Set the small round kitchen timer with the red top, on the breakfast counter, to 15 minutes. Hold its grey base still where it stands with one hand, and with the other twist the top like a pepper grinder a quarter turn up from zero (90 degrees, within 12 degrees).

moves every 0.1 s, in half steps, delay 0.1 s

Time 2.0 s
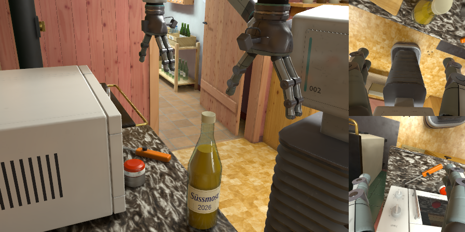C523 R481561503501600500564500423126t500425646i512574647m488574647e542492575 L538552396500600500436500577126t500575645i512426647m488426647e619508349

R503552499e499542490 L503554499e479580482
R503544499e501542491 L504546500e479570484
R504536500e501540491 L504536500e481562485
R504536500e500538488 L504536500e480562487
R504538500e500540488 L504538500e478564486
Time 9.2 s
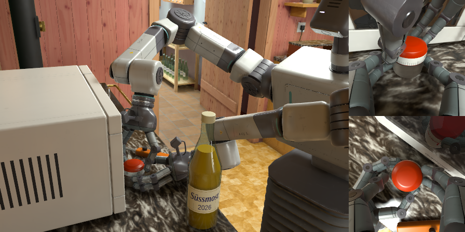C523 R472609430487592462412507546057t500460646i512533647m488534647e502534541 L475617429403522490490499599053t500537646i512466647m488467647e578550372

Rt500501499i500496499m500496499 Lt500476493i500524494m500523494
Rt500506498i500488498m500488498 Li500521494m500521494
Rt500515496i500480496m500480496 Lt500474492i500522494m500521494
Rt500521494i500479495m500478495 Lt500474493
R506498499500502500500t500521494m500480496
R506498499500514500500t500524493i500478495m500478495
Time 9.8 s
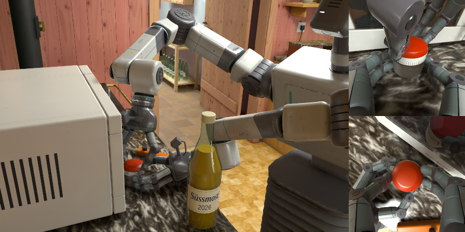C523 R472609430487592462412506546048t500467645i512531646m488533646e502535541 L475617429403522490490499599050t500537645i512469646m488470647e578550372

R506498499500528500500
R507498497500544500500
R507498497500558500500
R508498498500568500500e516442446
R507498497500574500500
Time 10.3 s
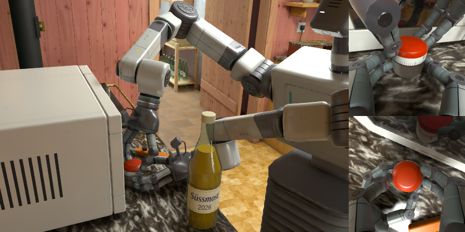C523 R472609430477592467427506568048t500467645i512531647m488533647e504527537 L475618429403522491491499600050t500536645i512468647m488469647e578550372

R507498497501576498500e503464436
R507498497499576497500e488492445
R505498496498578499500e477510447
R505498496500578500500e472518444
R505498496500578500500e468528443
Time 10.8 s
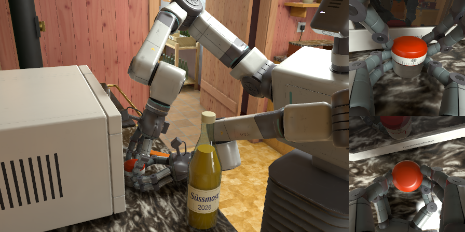C523 R472609430463592487481507598048t500467645i512530647m488533647e504520524 L475618429403522492491499600050t500536645i512468647m488469647e578550372

R505498496500576500500e467534448 Lt500476494i500524493m500523493
R505498496500568500500e471534453
R505498496498558499500e474536459
R504498498498546499500e477534469
R503498499500534500500
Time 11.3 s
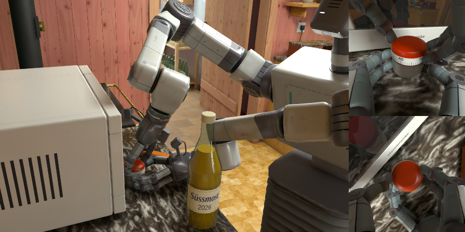C523 R472609429462592510538506592048t500467645i512530647m488533647e498527514 L475618429403522492491499600050t500536645i512468647m488469647e578550372

R503498499500520500500
hold
hold
hold
R504498500500500500500t500518495i500484496m500484496 Lt500481496i500518495m500518496
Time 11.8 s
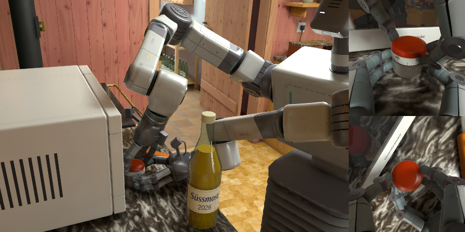C523 R472609429463592515551506586048t500467645i512530647m488532647e496529511 L475618429403522491491499600050t500536645i512468647m488469647e578550372

R504498500500496500500t500506499i500495499m500494499 Lt500494499i500506499m500506499
R504498500500496500500t500499500i500501500m500501500 Lt500501500i500499500m500499500
Rm500502500 Lt500501500i500499500m500499500
Rt500499500i500502500m500502500 Lt500501500i500498500m500498500
R504496498t500499500i500503500m500503500 L504496500t500502500i500498500m500498500
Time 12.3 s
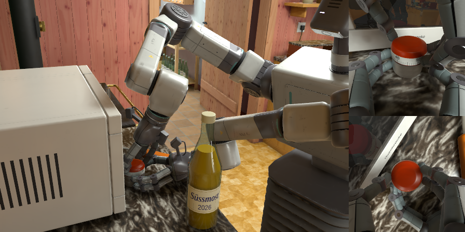C523 R473609429463592514549506587052t500464645i512532647m488534647e496529512 L475618429403522491490499600055t500538645i512466647m488467647e578550372

R509482497t500495500i500508500m500505500 L516492501t500505500i500493500m500493500
R515466495t500488500i500515499m500510500 L532488502t500511500i500488499m500487499
R523444494t500488501i500515500m500511500e506488502 L550480504i500488499
R530432491i500509500e508486498 L562474507t500505501m500492500
R534422488t500497500 L568466508
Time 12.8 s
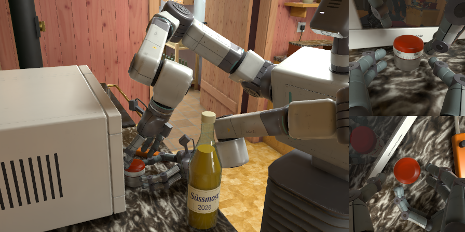C523 R476602428463592514549506587076t500453646i512547647m488545647e497527512 L482615430403522490490499599077t500549645i512455647m488455646e579548370

R534420488500500500500 L569462507
R528428490 L557460504e520468487
R522450492 L541470503e514472493
R512472496 L521482504e507486497
R506490499
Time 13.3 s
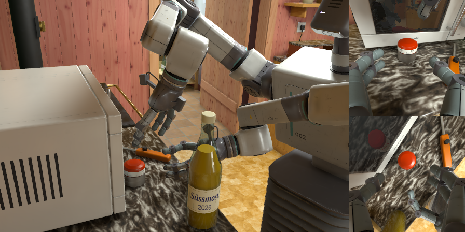C523 R482585426463592514549507587079t500451645i512548647m488547647e502521511 L496607431403522490490499599079t500549646i512452646m488452647e584539367

hold
L503498499
hold
hold
hold
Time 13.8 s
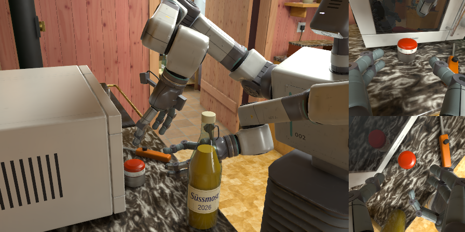C523 R482585425463592514549506587079t500451645i512548647m488547647e502521511 L496607431403522490490499599079t500549646i512452646m488452647e584539367

hold
hold
hold
hold
hold
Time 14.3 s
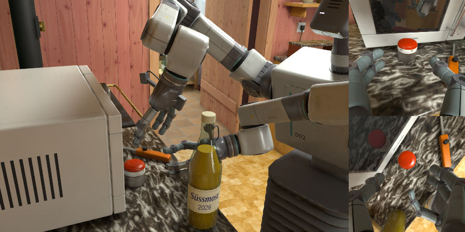C523 R482585425463592514549506587079t500451645i512548647m488547647e502521511 L496607431403522490490499599079t500549646i512452646m488452647e584539367

hold
hold
hold
hold
hold
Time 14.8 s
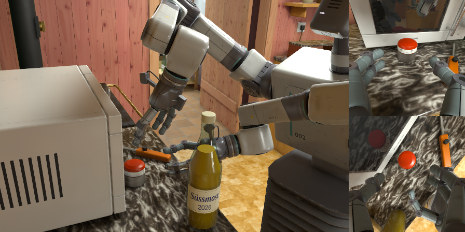C523 R482585425463592514549506587079t500451645i512548647m488547647e502521511 L496607431403522490490499599079t500549646i512452646m488452647e584539367

done
